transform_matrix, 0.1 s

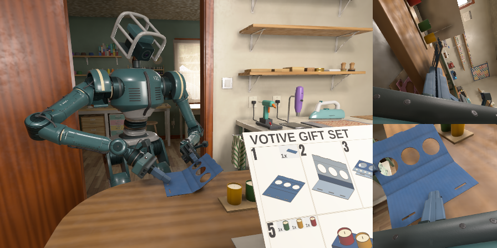R 508 -122 17, 59 58 -56, 71 -71 1, 0. L 479 41 42, 91 -41 0, -24 -53 81, 1. Base. Camera 1169 -511 362, -79 58 -18, 59 81 -1
right matrix: 0.386 0.706 0.594 0.508 0.400 -0.709 0.582 -0.122 0.832 0.013 -0.555 0.017; gripper: 0.000
left matrix: 0.338 -0.238 0.910 0.479 0.740 -0.530 -0.414 0.041 0.581 0.814 -0.003 0.042; gripper: 0.001
base: 0.000 0.000 0.000

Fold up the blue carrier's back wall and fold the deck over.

right matrix: 0.400 0.705 0.586 0.507 0.408 -0.709 0.575 -0.122 0.821 0.010 -0.571 0.009
left matrix: 0.300 -0.295 0.907 0.476 0.644 -0.638 -0.421 0.032 0.703 0.711 -0.001 0.051; gripper: 0.000
